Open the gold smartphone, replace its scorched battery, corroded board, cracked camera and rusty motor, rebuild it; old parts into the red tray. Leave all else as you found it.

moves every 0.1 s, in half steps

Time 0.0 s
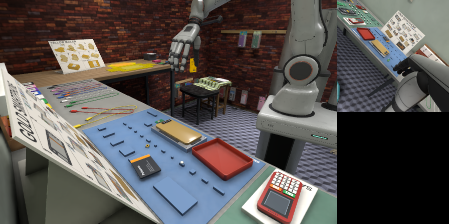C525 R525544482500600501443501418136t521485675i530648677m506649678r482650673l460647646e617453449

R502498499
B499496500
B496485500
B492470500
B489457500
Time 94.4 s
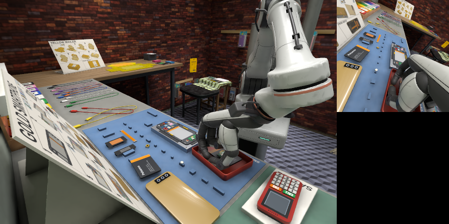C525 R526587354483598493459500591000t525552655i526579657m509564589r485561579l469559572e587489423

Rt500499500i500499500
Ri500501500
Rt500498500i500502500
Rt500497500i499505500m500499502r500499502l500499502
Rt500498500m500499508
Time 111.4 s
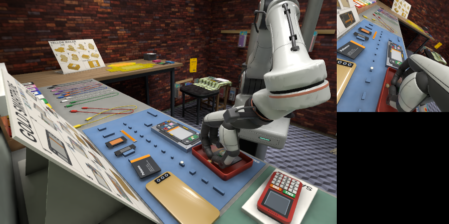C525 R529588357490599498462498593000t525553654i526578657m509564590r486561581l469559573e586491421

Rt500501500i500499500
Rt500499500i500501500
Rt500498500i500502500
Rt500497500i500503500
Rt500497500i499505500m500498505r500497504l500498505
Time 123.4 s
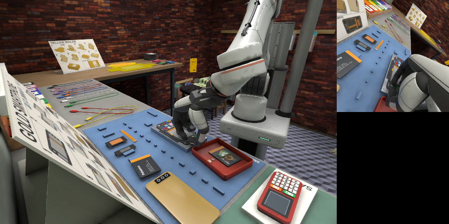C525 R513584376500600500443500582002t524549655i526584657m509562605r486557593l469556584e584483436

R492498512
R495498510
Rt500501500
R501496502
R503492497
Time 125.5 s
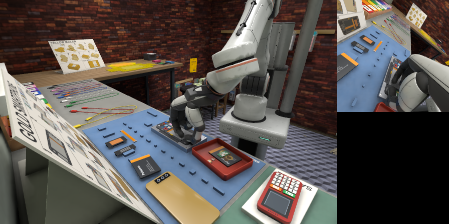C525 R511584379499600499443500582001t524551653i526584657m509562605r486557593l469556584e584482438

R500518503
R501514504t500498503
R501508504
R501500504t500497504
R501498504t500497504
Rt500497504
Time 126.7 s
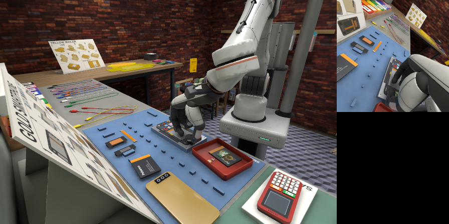C525 R511583379500600500443500582004t524548657i526584657m509562605r486557593l469556584e584482438

R536482477509508508500t500501498
R530490482507508505500t500502498
hold
R500498503500500500500
hold
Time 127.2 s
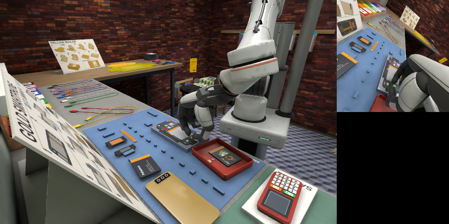C525 R516580376496600504447494585002t525549655i526584657m509562605r486557593l469556584e585483435

R500496503
R498486501
R498474501
R501470502
R503474503
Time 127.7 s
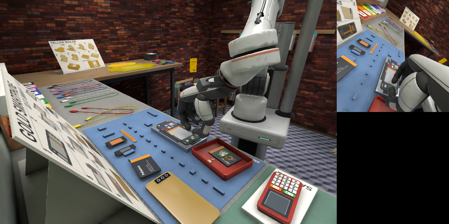C525 R516575376496600504447494585002t525549655i526584657m509562605r486557593l469556584e586483436

R501484502
hold
hold
R500500503
hold
Rt500496505i498506507
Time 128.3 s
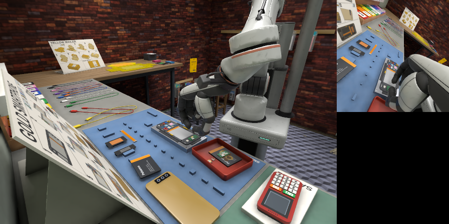C525 R516574376496600504447494585003t525549655i526584657m509562605r486557593l469556584e586483436

Rt500478518i496526520
Rt500458522i495549520
Rt499451514i497549510
Rt498458502i501530500
Rt497477497i501516497
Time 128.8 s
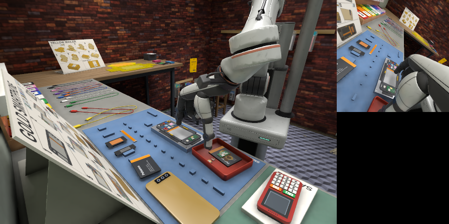C525 R516574376496600504447494585091t523490677i521642678m509562605r486557593l469556584e586483436

Rt498489498
Rt499497499i500504499
hold
Rt500504501i500497501
R496496498t500509502i500492502
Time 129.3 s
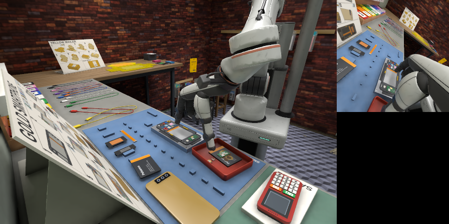C525 R516574376496600504447494585097t521486676i521647677m509562605r486557593l469556584e586483436

R490494495498500501500t500514502i500489502
R482496489t500512501i500489501
R477498486496502501500i500489500
R474500483i500490500
R473500481497500503500i500490500
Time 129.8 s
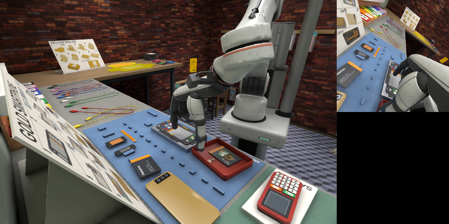C525 R510574371495600502448495585072t522501678i521628678m509562605r486557593l469556584e583485433

R473498481497500503500t500487498i500490500
R472498482497500503500i500490500
R472498482497500503500i500490500
R473498481497500503500i500489500
R473498481495500504500t500499500i500489500
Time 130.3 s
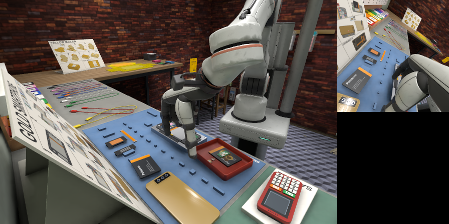C525 R502574365493600500448496585076t522489677i521610678m509562605r486557593l469556584e579489428

R472498482t500508501i501496499m500500499l501500499
R472498482497502503500t500502500i500498499m500500501l501500500
R472498480497502503500t500506500i500498500m500500501
R473498481497500503500t499508499
R472498482495500504500t500510499
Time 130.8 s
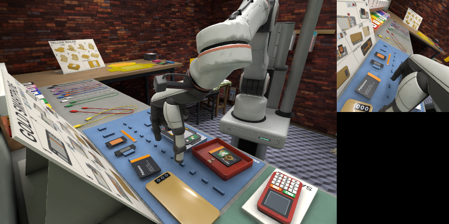C525 R494574360491600498449497586063t521500677i522606678m509562606r486557593l470556584e575493422

R470500481t500510500
R472498480496500501500t500511500
R473498481496500501500t500513500
R473498481497500503500t500512500
R473500481495500504500t500512500
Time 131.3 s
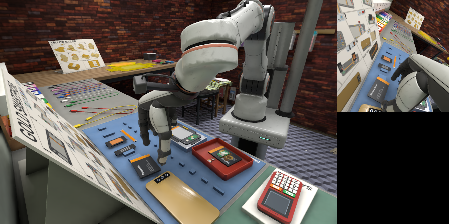C525 R486574353490599496450498586045t522517677i522605678m509562606r486557593l470556584e570499418

R473502481t500512500
R476504484497500503500t500507500i500491499m500500498r500500499l500500499
R481508487497502503500t500501500i499500500m500501500r500500501l500500501
R489510494t500501500i500501500
R496510498497500503500t500502500i500504500m500500501r500500501l500500501
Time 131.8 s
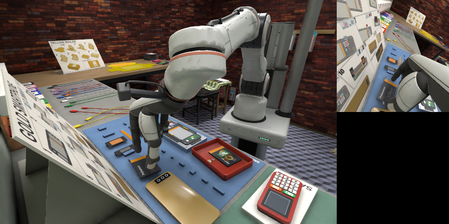C525 R481576350488599494450499587036t521526677i522604678m509562605r486557594l470555585e566505414

hold
hold
R501498502
hold
R500502503
R500510503
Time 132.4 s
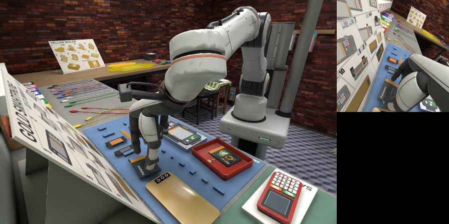C525 R481577350488599493450500587035t521527677i522605678m509562605r486557594l470555585e567504414

R500520503
R498520501
R498512501
hold
hold
Rt500506500i500496500
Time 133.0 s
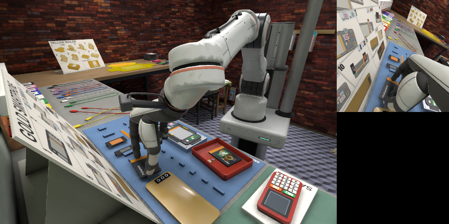C525 R481581350487599493450500587035t522527677i522605678m509562605r486557594l470555585e566505414

hold
hold
Rt500501500i499500500
Rt500505499i500496499m500500499r500500498l501500498
Rt500510498i500491499m500500496r500500496l501500496
Rt500512497i501488498m500500495r500500496
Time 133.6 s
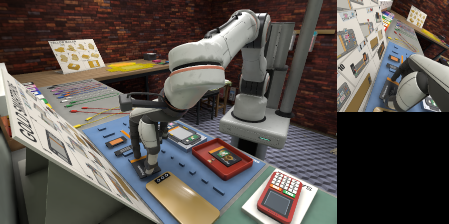C525 R481581349487599493450500587030t522531677i521603678m509562602r486557591l470556582e566505414

Rm500500495r500500496l501501496
Rm500500495r500500496l501501496
R501500502m500500496r500500496
R501496502m500500496r500501496l500501497
R501492502m500500496r500501496l500501497
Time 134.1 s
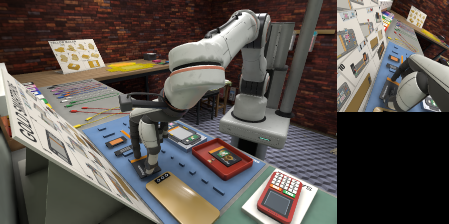C525 R481581349488599493450500587030t521531676i521603678m509562595r486558585l470557577e566505414

R502482506500498500500m500500496r499501496l500501497
R507470515500496500500m500500496r499501496l500501497
R522470534500494500500
R537480558500492500500m500502498r500502498l500501498
R547490573500492500500
